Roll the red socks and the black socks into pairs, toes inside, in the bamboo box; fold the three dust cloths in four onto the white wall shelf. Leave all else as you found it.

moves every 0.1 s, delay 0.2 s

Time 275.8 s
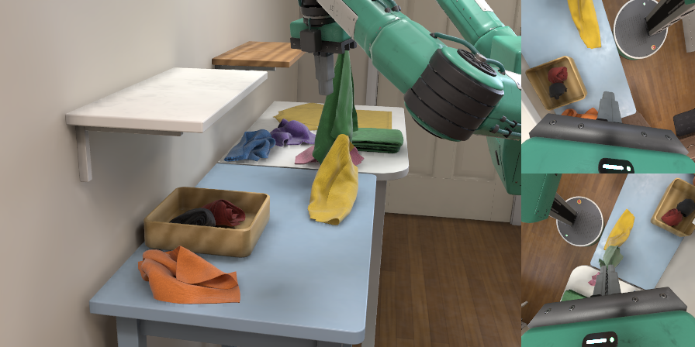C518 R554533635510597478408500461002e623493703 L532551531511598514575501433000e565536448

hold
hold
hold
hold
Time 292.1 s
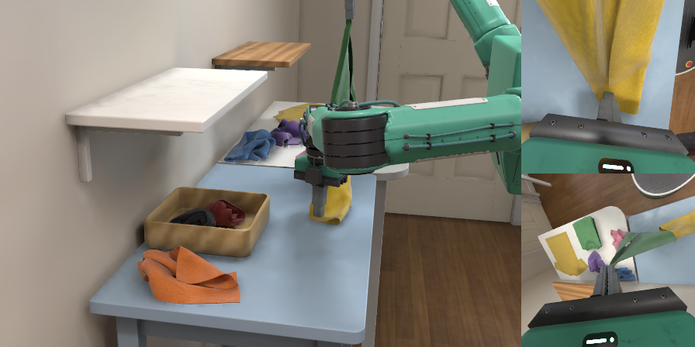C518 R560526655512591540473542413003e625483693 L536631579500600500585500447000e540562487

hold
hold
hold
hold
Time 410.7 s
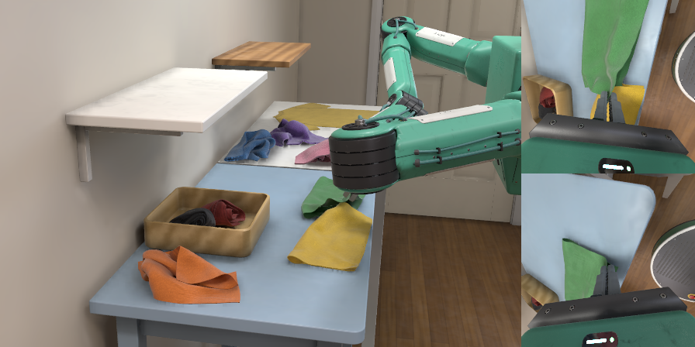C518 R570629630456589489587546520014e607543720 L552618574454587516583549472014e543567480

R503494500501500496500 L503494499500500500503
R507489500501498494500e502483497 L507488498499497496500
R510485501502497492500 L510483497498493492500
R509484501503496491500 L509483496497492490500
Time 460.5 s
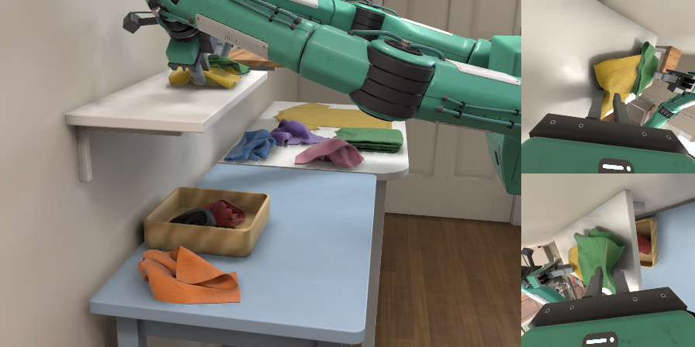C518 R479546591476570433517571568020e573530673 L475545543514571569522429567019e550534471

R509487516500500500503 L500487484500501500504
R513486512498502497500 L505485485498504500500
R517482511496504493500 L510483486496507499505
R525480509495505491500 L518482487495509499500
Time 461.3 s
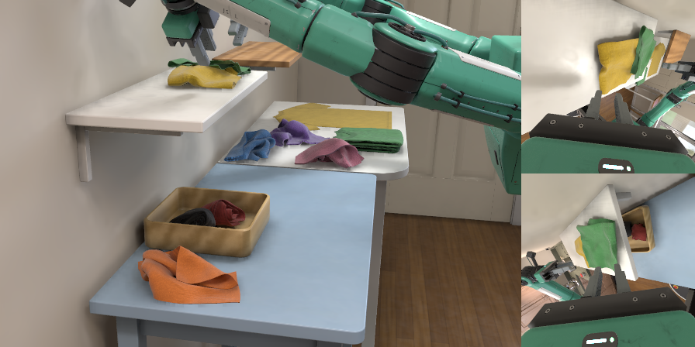C518 R492534601479568430531573561023e581525686 L482533530524575562531434568024e552528471

L507498498499502500500
hold
hold
R502499501
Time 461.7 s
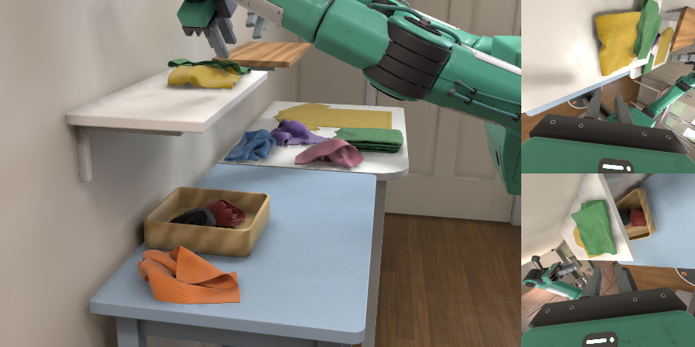C518 R498532601481567428539573557026e584524690 L487532526529576558535436568024e553527469

L503498500
hold
hold
hold
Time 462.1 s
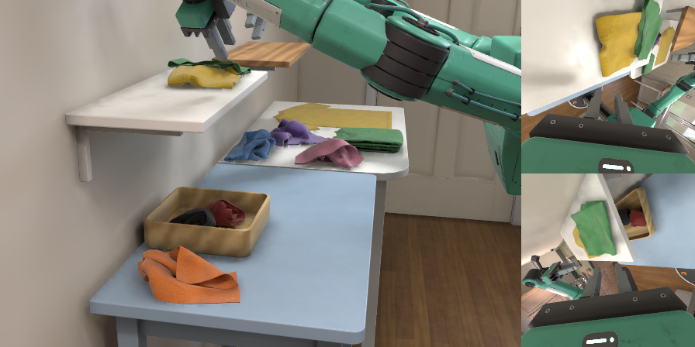C518 R498532601481567428539573557026e584524690 L487532526529576558535436568024e553527468

hold
R521501497498501497500e508499511 L521500494497507502503
R541502494496503493500 L539501486494513505500
R550503493495504492500 L547502481493515506500
R547505493495504492503 L545505481493516506500e516502476
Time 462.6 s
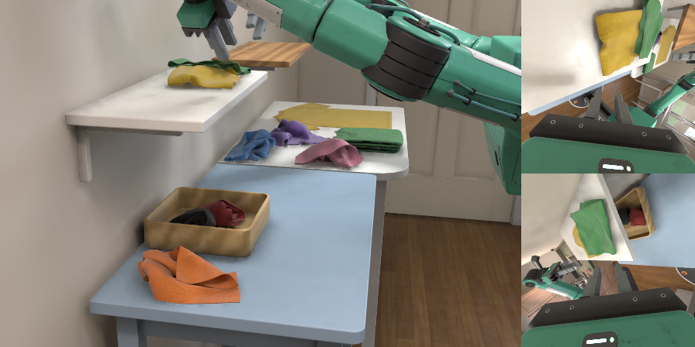C518 R503533600482566427542572555026e588524695 L492532524531579553540438568027e556527463

R540509493496504491500 L538509482493516506500e519496478
R536511493496504491500 L534510483493517505500e521489481
R532511492495504491500 L529510483493517505503e520486485
R528511493495504491500 L525512483494516506500e516488488
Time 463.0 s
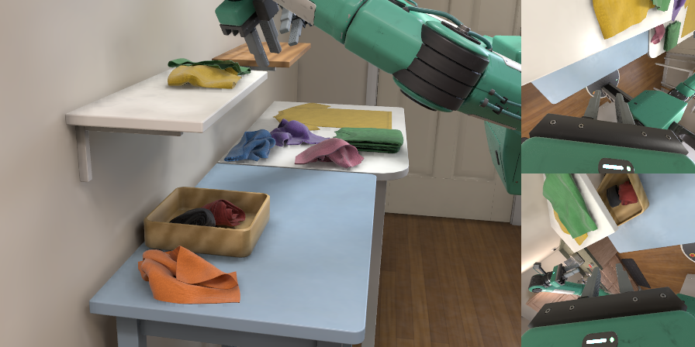C518 R523537597485563423555569546029e595525704 L511536515534587535563451560027e565526452

R522514493496504491500 L520515483495516507500e514497487
R518517493496504491500 L516519483496516507500e512506486
R515521492495504491500 L514525483497516507500
R515525492495504491500 L513531483497517507500
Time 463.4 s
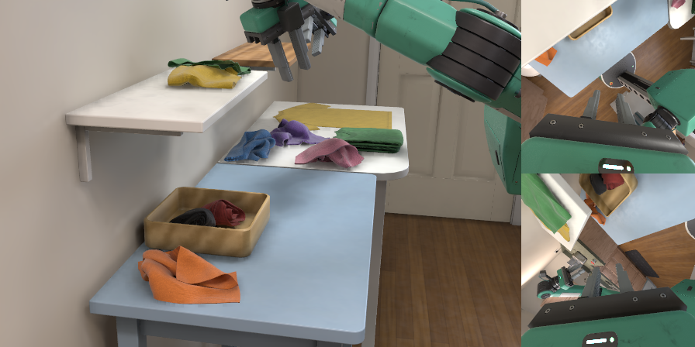C518 R533543593488559420567564538029e598527708 L520543508532593521580462547030e573525445

R514527491495504492500e501511505 L512535483497517508500
R513529491496504492500 L511537484497516508500
R512530491496504492500 L509540484498516508500
R511530491496504491500 L507540484498516507500e513517486
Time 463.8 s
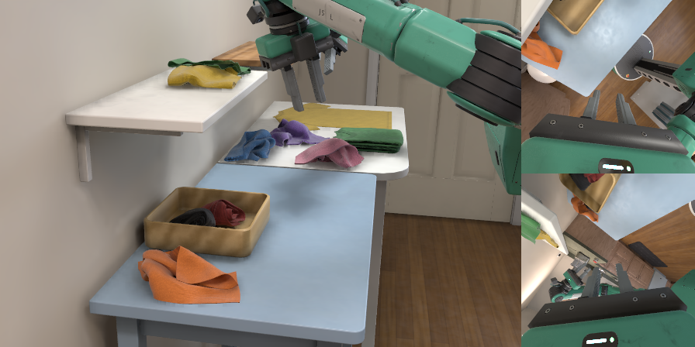C518 R538555589490555417577557529029e599532710 L525558501525596510593474527030e578533438

R509530491495504491500 L505539486497516507500e513515487
R507528491495504492500 L503537488497516508500e512514489
R505526492496505492500 L500537488499516507500
R504523492496505492500 L497536489501515506500
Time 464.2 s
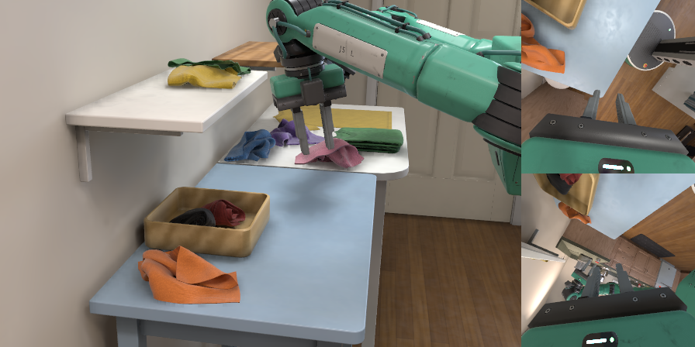C518 R542567585492550414585549520029e597538711 L526575494515599501599485505030e584540431

R503520492495504492500 L494537490501514505500
R502519492495504491500 L491539490501514505500
R501517493496504491500 L488538491501514504500
R501516493496504492500 L486536492501514505500
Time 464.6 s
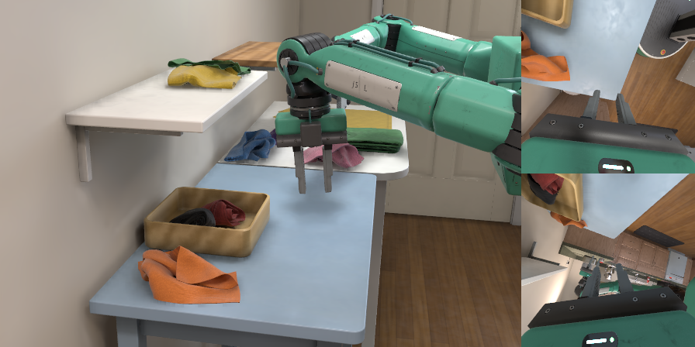C518 R543577581492546411592538512029e595544710 L523592490507600500598493483030e588547428

R501516492495505492500 L484535493501514505500e500505499
R501516492495505492500 L484534494501514505500e496503502
R501515493495504492500 L482531495501514505500
R501514493496504491500 L482527495501513505500
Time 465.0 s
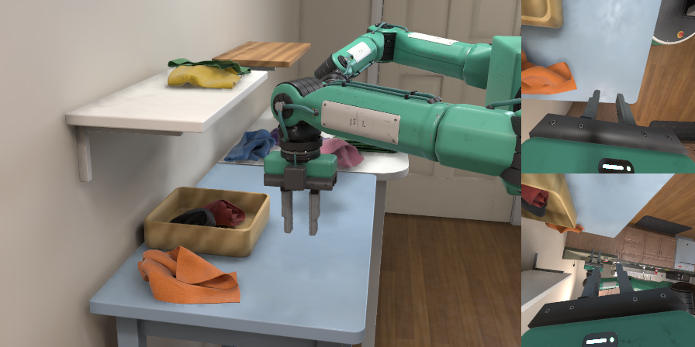C518 R543583578492542409596529504029e593549709 L517605487502600501594498465030e589549428

R501513492496504491500 L481524496501512504500
R501512492496504492500 L479521497501512502500
R500512493495505492500 L476518498501511501500
R500511493495505492500 L473516499500511501500
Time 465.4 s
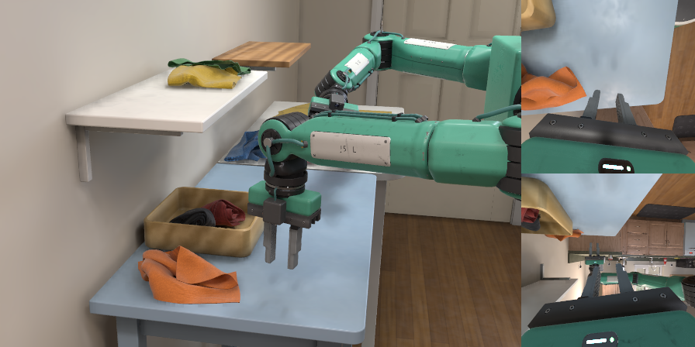C518 R543589574491537408599516497029e591555707 L509617484497600502585504448030e585551430

R500509492495504492500 L471515499500511501500
R500507492496504492500 L472512500500510501500
R501504496 L482506500500506501500
R502501499499501498500 L494501501e494498505
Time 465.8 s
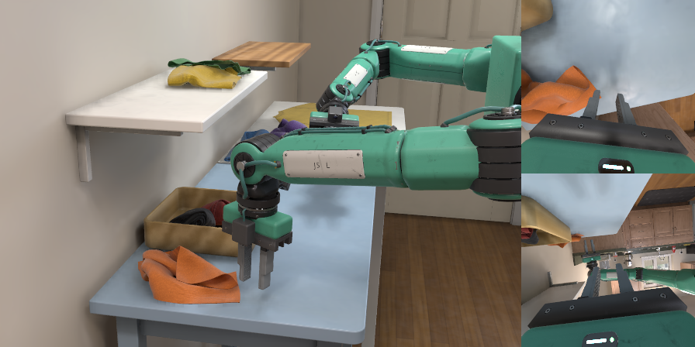C518 R543594571489532406599503490029e589560705 L497625483497600504575505435030e576552435

Le498496502
hold
hold
hold
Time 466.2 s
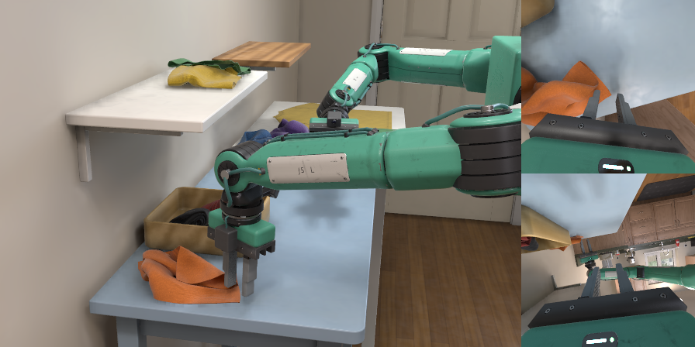C518 R543595570489531406599500488029e589561705 L494626483496600504573505432030e575552436

hold
R501499501
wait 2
L500503498
L500507496
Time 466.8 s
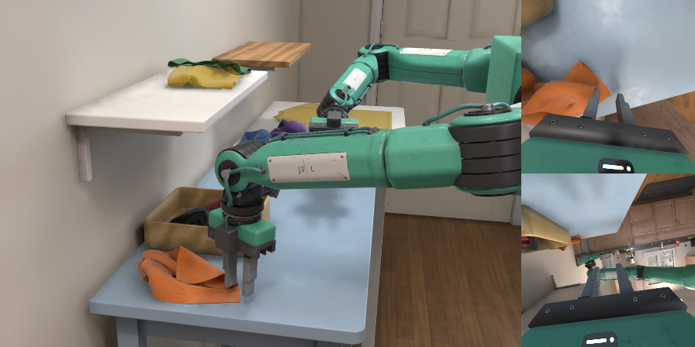C518 R543595570489531406599500488029e589561705 L494626483496600504573505432030e575552436

R501500500 L500509496
L500508498
L501505500
L501504501
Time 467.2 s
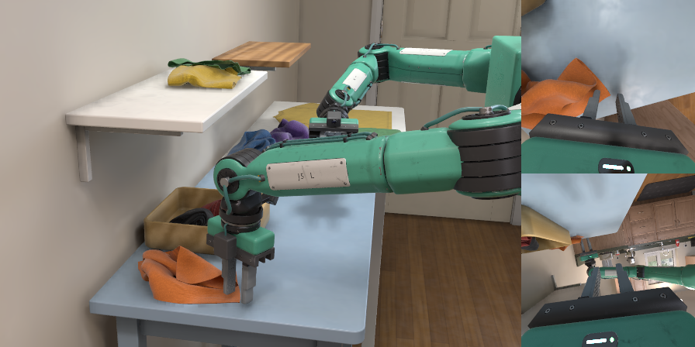C518 R543595570489531406599500488029e589561705 L493630482496600504573505432030e575553436

L501503501
L501503500
hold
hold
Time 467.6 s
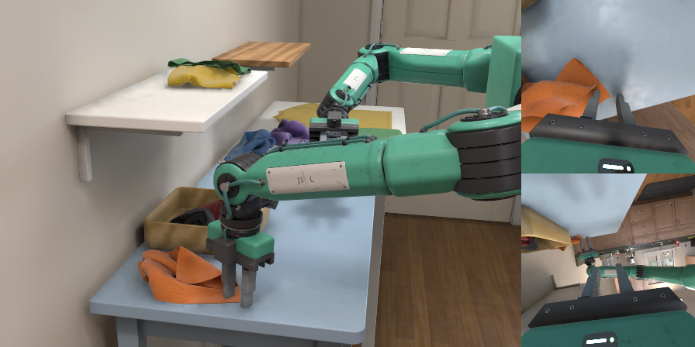C518 R543595570489531406599500488029e589561705 L493631482496600503573505432031e575553437

L502503500500500500493
L502503500500500500487
L501503500501500501500
L502503499500500500495
L503503499500500500500
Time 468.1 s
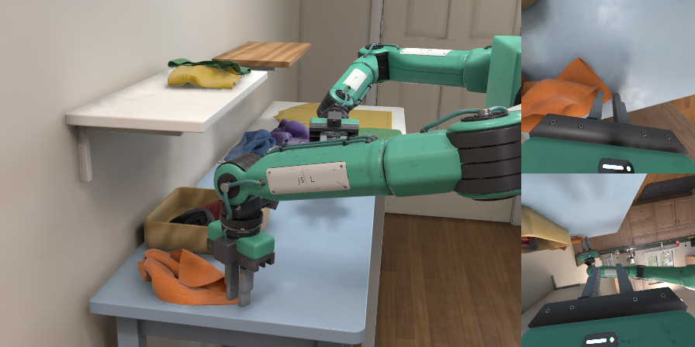C518 R543595570489531406599500488029e588561705 L493631482496600504573505432017e575553436

L503503499500500500495
L503503499
L504503498499500499495
hold
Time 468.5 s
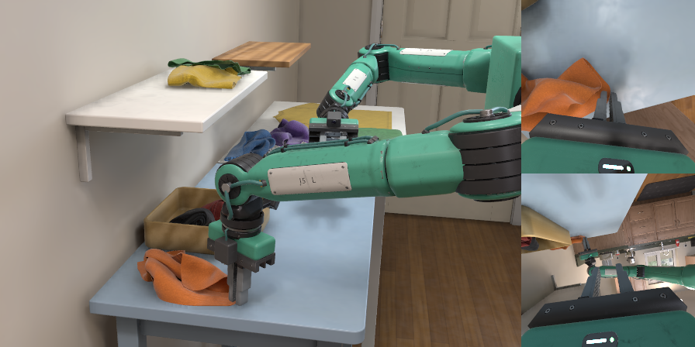C518 R543595570489531406599500488029e589561705 L493631482495600504573506432006e575553436

L503503498
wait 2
L503503499
hold
L504502499
L509500499500499500500
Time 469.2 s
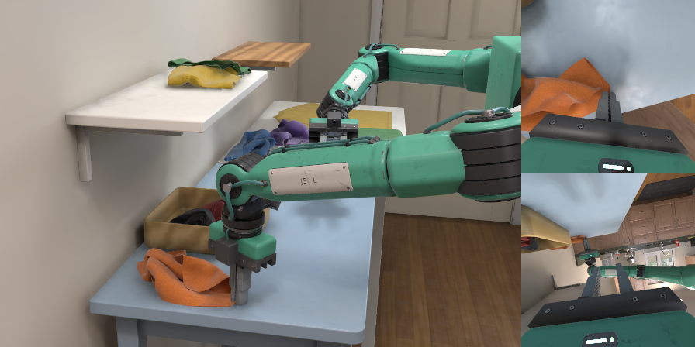C518 R543595570489531406599500488029e588561705 L494631481496600504573506432002e576553436

L515496500
L518492500500498500500
L519487501
L519485501500498500500
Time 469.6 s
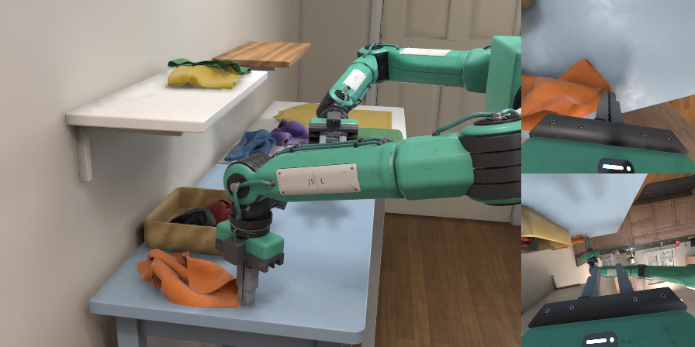C518 R543595570489531406599500488029e588561705 L499630481495600504574506433002e580554433

L519484501500498499500
R501499501 L521483502500497499500
L523480502500496499500
L525477501500495500500
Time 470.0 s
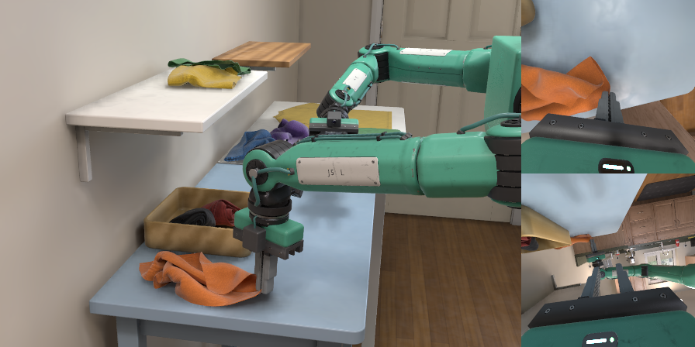C518 R543595570489531406599500488029e589561705 L508622481496600503577505436002e586553429

L525474501500494500500
L525472501499494499500
L524471502499495499500
L522471503500495499500
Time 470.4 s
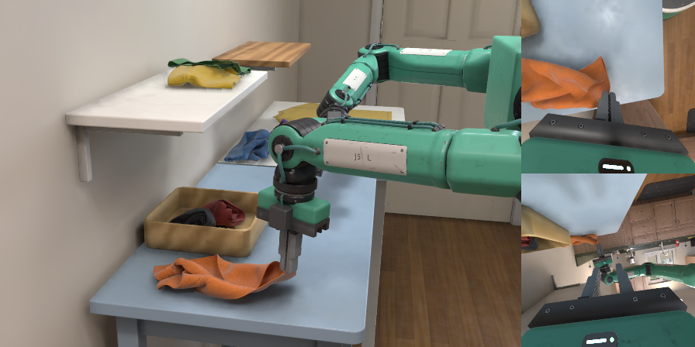C518 R543595570489531406599500488029e589561705 L517613481496600503581505442002e594553425

L519471503500495499500
L516470503499495499500
L514469503499495499500
L513468503500495499500e502493500
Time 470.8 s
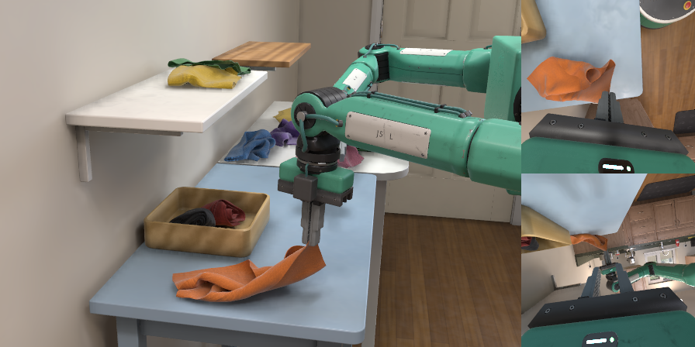C518 R543595570489531406599500488029e589561705 L525599482496600502586504449002e598553423

L513467503500495499500
L512467504499495499500
L510467504499495499500
L509467505500495499500
